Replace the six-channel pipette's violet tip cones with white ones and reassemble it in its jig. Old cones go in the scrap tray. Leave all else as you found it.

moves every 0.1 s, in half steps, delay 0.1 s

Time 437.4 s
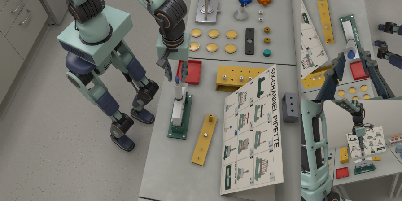C558 R495698395500600500402500520035e434589445

hold
hold
hold
hold
hold
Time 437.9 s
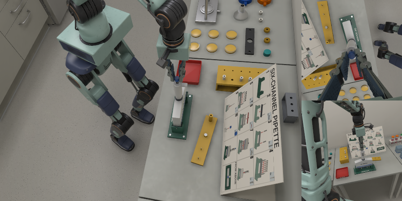C558 R495698395500600500402500520017e434589445

hold
R500494500
R500490500
R499484502
R500482500
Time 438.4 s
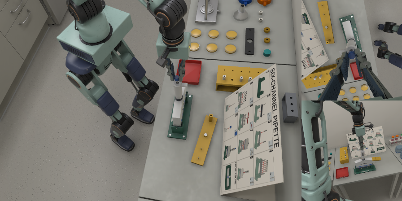C558 R495696395500600500402500520017e434589445

R500482500
R500486500
R500492500
hold
hold
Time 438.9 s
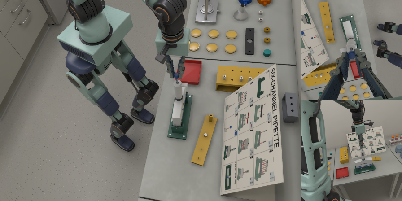C558 R495693395500600500402500520017e432589447

R505500481
R509502459
R514516435
R518532421
R520548414
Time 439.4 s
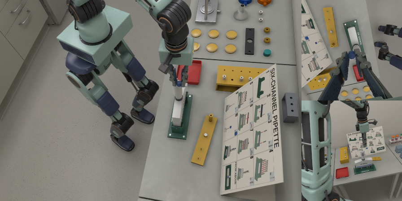C558 R498695385499600501402499520017e436591441

R520562415
R518572421
R516576425e527554435
R517580427
R517582429
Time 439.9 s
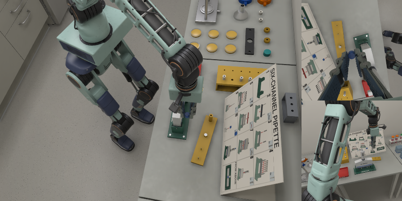C558 R503713363499600501402499520017e447605423

R517582429
R517580429
R517582429
R517584429
R516584431
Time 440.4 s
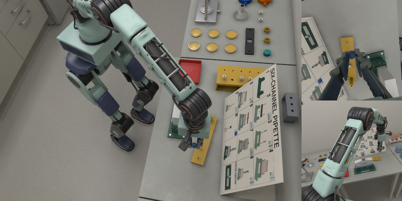C558 R507735344499600501402499520017e455627407

R514586437
R512586447
R511582459
R507568477
R504550491
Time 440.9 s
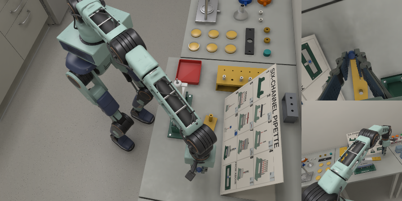C558 R510758330499600501402499520017e461658397

R503536497
R502530501
R500518500
hold
hold
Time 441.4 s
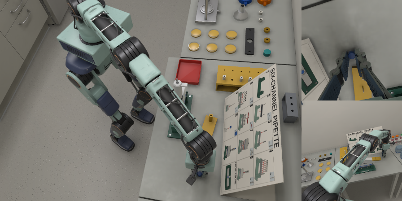C558 R510766330500600500402500520017e461666396

hold
R500500500500500500519
hold
hold
hold
hold
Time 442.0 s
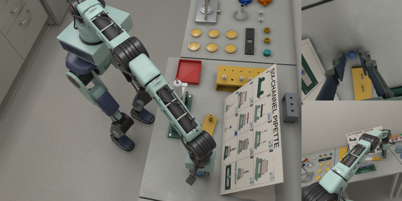C558 R510766330500600500402500520036e461666396

hold
R500480500
R500456504500500500490
R496430516
R492414531
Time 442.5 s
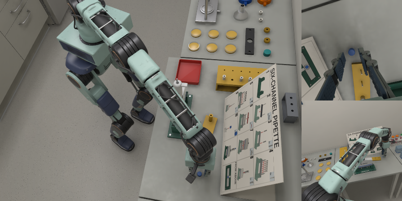C558 R510760330500600500402500520033e461662396

R488406547
R488410560e474384535
R485412567
R483414571
R485416573
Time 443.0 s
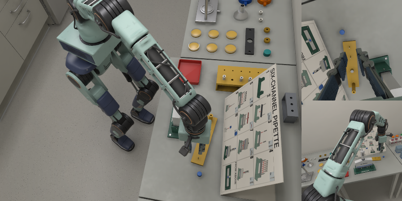C558 R507735345500600499402500520026e455630405

R485418573
R485418573
R485418573
R485416573
R484420575
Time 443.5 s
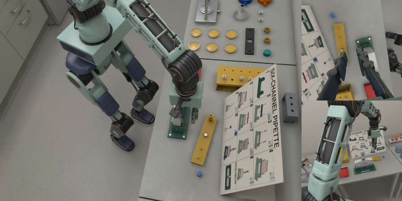C558 R502713365500600499402500520026e447607421

R484424582
R483430583
R483442583
R482458581
R487476566
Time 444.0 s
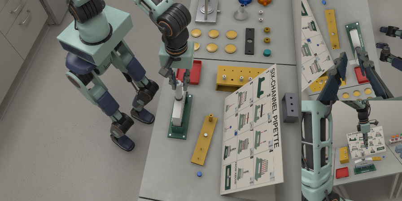C558 R497694387500600499402501520026e437592440

R491490546
R496498522
R500498506
hold
hold
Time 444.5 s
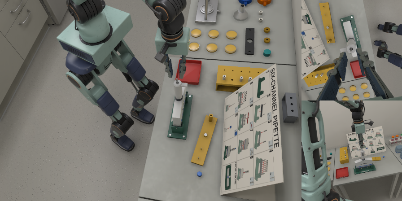C558 R495692395500600500402500521026e432588447

R502512501
R502524501500498500500
R502534501
R500536500
R500532500
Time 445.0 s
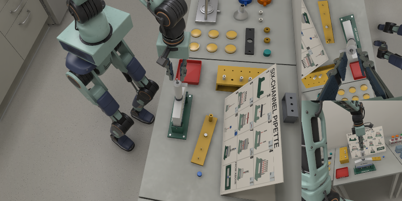C558 R496697395500600500402500520026e434589446

R500524500
hold
R500502500
R500500500500500500474
hold
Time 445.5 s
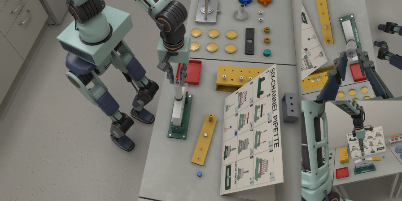C558 R495702396500600500402500520026e435590444

hold
hold
hold
hold
hold
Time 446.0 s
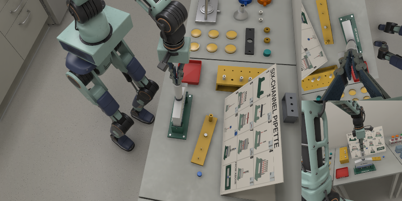C558 R495702395500600500402500520003e435590444

hold
R500480500
R500458500
R500436500
R500424500
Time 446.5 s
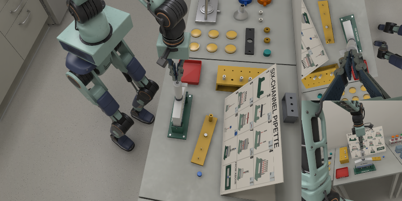C558 R495695396500600500402500520003e434589446

R500416500
R500414500500500500500
R500416500
R503422499
R515436495
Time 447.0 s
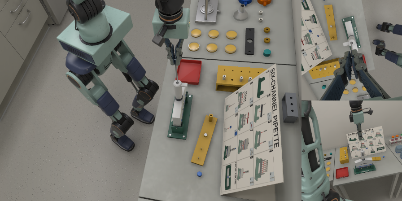C558 R495673395500600500402500520003e429587451

R531456491
R551490485
R565520480e544524453
R570554480
R561578481
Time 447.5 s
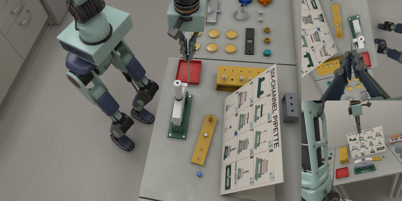C558 R508668392499600500402499520003e436590445

R553592486
R546598488
R541600488
R537598488
R534592490
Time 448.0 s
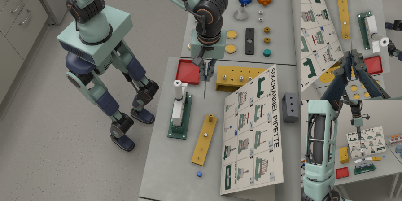C558 R521694388499600500402499520003e449599435

R531584491
R522562493
R512542496
R504520500
R502506501
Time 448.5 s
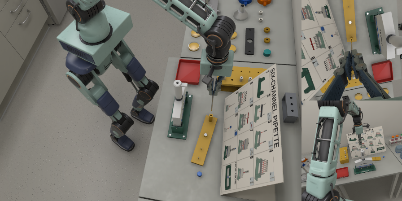C558 R527711386500600500402500520003e458607429

hold
hold
R498516499
R498534499
R500548500
R500552500
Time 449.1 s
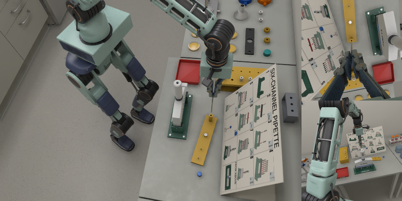C558 R527715386500600500402500520003e459609429

R500556500
R500554500
R500544500
R500534500e503514486
R500520500e500510489
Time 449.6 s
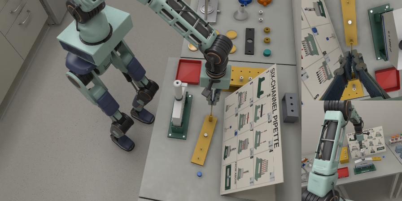C558 R527729386500600500402500520003e463614426

hold
hold
hold
R500500500500500500520
hold
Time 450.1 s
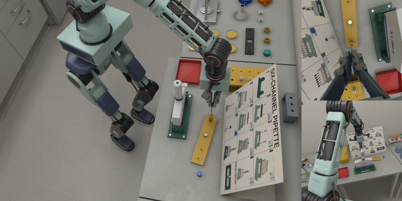C558 R527732386500600500402500520003e463615425

hold
hold
hold
hold
hold
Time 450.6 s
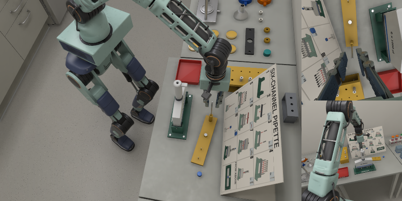C558 R527732386500600500402500520026e463615425

R496484511500500500524
R489464524
R481442538
R471428547
R462418550
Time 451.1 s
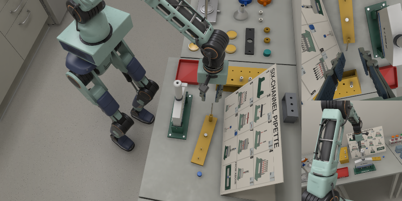C558 R525725391500600500402500520043e459609429

R453414549
R442418540
R433424530
R423444515
R421470504
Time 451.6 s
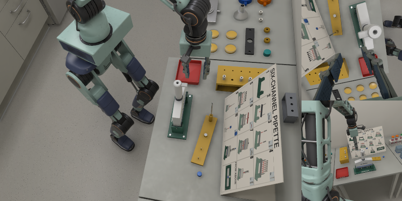C558 R511702402501600499402501519050e442593443

R438506495
R460536493
R482562495
R494574498
R500566500
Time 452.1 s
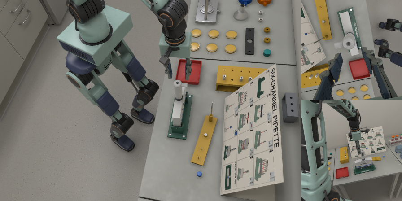C558 R497706402500600500402500520050e435590446

R500546500
R500522500
hold
hold
R500514500
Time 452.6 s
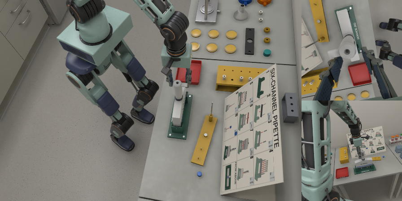C558 R497717402500600500402500520050e440592442

R500532500
R500546500
R500550500
R500554500
R500552500e519520473
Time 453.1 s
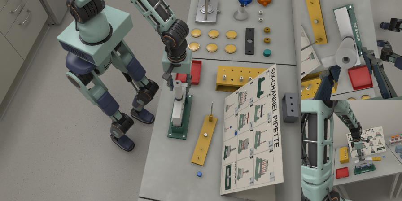C558 R497725402500600500402500520050e444595438

R500544500
R500532500
R500516500
R500506500
R500500500
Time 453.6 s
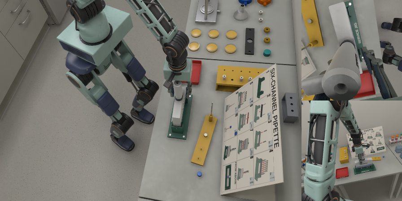C558 R497736402500600500402500520050e448599433

R500500500500500500470
hold
hold
hold
hold
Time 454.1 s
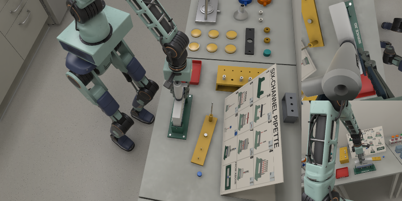C558 R497736402500600500402500520030e448600433

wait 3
R500496500
hold
R500494500
R500492500
R500490500
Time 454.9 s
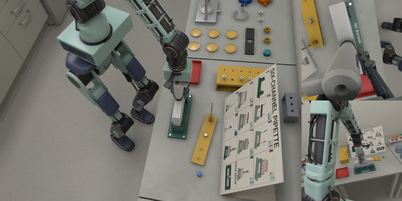C558 R497736402500600500402500520030e448599433

R500490500
R500494500
R500494500
R500494500
R500494500
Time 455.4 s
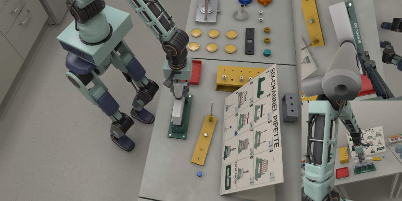C558 R497734402500600500402500520030e447599434

R500492500
R500490500
R500486500
R500484500
hold
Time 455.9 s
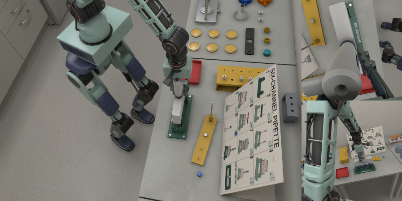C558 R497731402500600500402500520030e446598435

hold
R500500500
hold
R498496499
R498480499
R500460500
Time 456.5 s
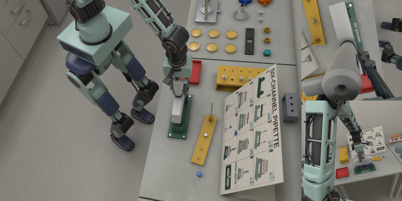C558 R497730402500600500402500520030e445597436

R500442500
R499436497
R495434481
R492440458
R487456428
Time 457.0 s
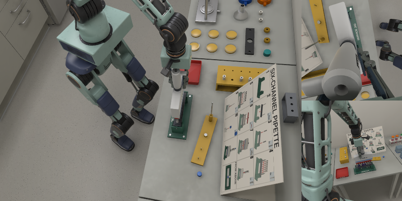C558 R496715401500600500402500520030e439592441

R481478405
R476502394
R477516393
R479530398
R480544402e507544432
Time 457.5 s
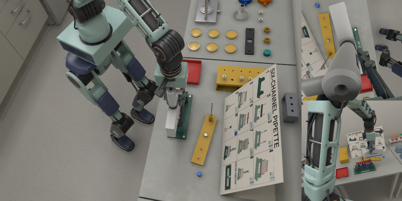C558 R491711376500600501402500520030e439597431

R481558411
R484568419
R486580430
R487588439
R490590453
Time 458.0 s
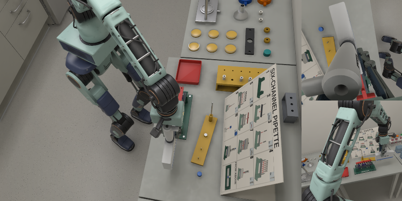C558 R486728352500600501402499520030e442612412

R494586466
R497570480
R498550493
R500538500
R502530501
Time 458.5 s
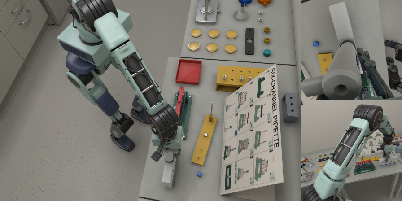C558 R485749344500600501402500520030e446625402

R502516501
hold
hold
hold
R500502500500500500520
hold
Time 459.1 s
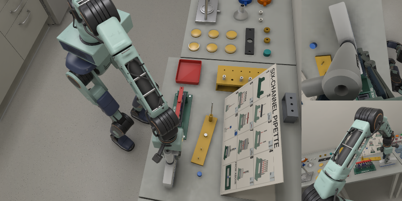C558 R485752344500600500402500519030e447627401

hold
hold
hold
hold
R500480500
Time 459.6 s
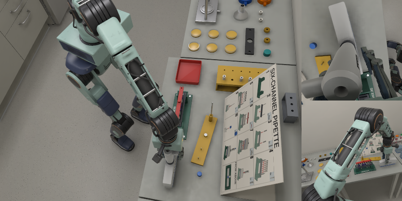C558 R485753344500600500402500519050e447628401

R500456500
R500430500
R499412502
R500398500
R500394500e477456527
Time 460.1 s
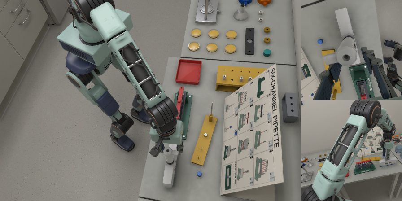C558 R485736344500600500402500520050e444620406

R501404503
R500416511502500501488
R509434538
R515456566500500500500
R522486588
